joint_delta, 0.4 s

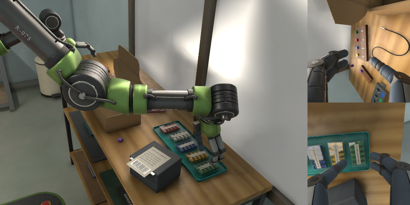R joints 29 33 58 36 -102 63, 620 -442 76, 14 -5 -99, -1 -100 5, 47, tips 0 -33 145, 12 32 146, -12 32 146. L joints 0 -21 132 0 -97 0, 454 220 162, 81 0 -59, -59 0 -81, 44, tips 0 32 145, 12 -30 146, -12 -30 146. Torso joints 667. Base. Camera 117 -989 682, 42 75 -51, 88 -47 3

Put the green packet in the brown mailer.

R501504473498521490501t500500500i500500500m500500500 L500500500500500500501t500500500i500500500m500500500 B500500500
